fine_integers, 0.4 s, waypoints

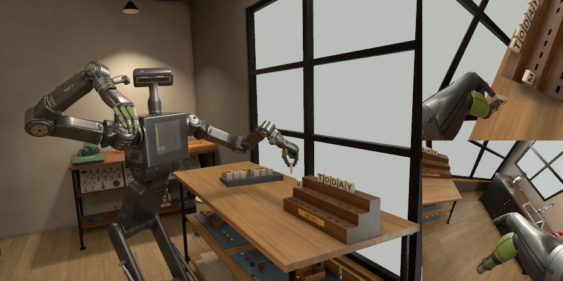R 303 -386 466, 0 0 -100, 100 0 0, 96, tips 15 -12 123, 21 106 124, 4 106 125, -13 107 122, -28 104 102. L 535 410 199, -6 23 -97, -88 -46 -6, 2, tips 15 -34 124, 16 -56 125, 7 -45 62, -10 -42 56, -22 -42 51. Base. Camera 1147 -1007 566, -61 78 -15, 79 61 -6
30310,-38636,46623,22203,22212,-16,9600,1495,-1205,12306,2111,10566,12424,395,10633,12532,-1254,10669,12162,-2815,10436,10223,53514,40966,19860,-25381,15215,2588,166,1483,-3376,12375,1615,-5552,12485,654,-4532,6246,-1044,-4229,5611,-2199,-4183,5078,0,0,0

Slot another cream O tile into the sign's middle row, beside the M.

30369,-38838,46547,22222,22235,-6,9600,1492,-1200,12307,2112,10562,12425,393,10631,12533,-1256,10666,12164,-2816,10434,10224,63451,32210,19596,-28340,9309,3180,0,1624,-4655,11969,1788,-4343,12016,650,-4528,6228,-1064,-4251,5588,-2161,-4182,5071,12,-11,0
